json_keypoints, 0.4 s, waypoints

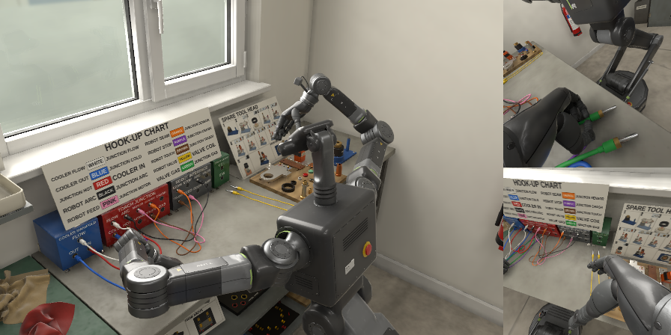R 396 -281 332, -27 55 -79, 94 -3 -34, 96, tips 15 -12 123, 21 106 124, 4 106 125, -13 107 122, -28 104 102. L 373 309 -1, -21 8 -97, 33 94 0, 0, tips 18 -35 107, 19 -54 109, 7 -44 74, -10 -40 66, -22 -39 60. Base. Camera -432 937 974, 56 -68 -47, -77 -64 2
{"right": {"points": [428.1, -346.8, 426.5, 341.1, -279.0, 351.7, 450.1, -282.3, 312.0], "thumb": [15.0, -12.1, 123.1], "index": [21.1, 105.7, 124.2], "middle": [4.0, 106.3, 125.3], "ring": [-12.5, 106.7, 121.6], "little": [-28.1, 104.4, 102.2]}, "left": {"points": [398.4, 300.3, 116.2, 375.9, 318.9, -0.6, 369.3, 300.0, -0.6], "thumb": [17.6, -35.4, 107.1], "index": [19.1, -54.1, 108.9], "middle": [6.6, -43.5, 74.4], "ring": [-9.6, -39.9, 65.9], "little": [-21.6, -38.9, 59.7]}, "base": [0.0, 0.0, 0.000]}

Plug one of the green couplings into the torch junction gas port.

{"right": {"points": [428.2, -346.7, 426.3, 341.2, -278.9, 351.5, 450.1, -282.2, 311.8], "thumb": [14.9, -12.0, 123.1]}, "left": {"points": [403.1, 299.4, 151.2, 380.6, 318.1, 34.4, 374.0, 299.2, 34.4], "thumb": [21.6, -61.5, 87.4], "index": [25.1, -29.3, 88.2], "middle": [6.6, -43.5, 71.4], "ring": [-9.6, -39.9, 63.0], "little": [-20.5, -38.9, 56.4]}}
